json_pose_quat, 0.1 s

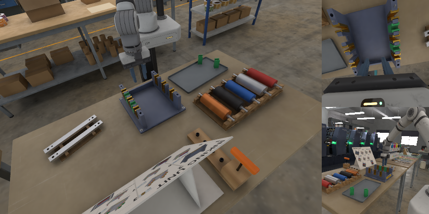R 597 -197 137, 0 0 -100, 8 -100 0, 36. Base. Camera 1176 -272 552, -66 17 -73, 35 93 -9
{"arm": {"position": [0.597, -0.197, 0.137], "rotation": [0.001, 0.999, 0.038, -0.002], "gripper": 0.036}, "base": [0.000, 0.000, 0.000]}

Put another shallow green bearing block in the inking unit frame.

{"arm": {"position": [0.578, -0.148, 0.137], "rotation": [0.001, 1.000, 0.007, -0.002]}}
